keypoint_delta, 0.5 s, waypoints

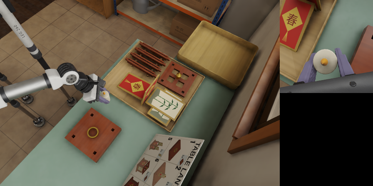R -122 773 365, 51 86 0, 3 -1 -100, 37. Base. Camera 875, 4 89 45, 100 -4 0

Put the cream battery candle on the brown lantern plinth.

R463491398503499432491500505
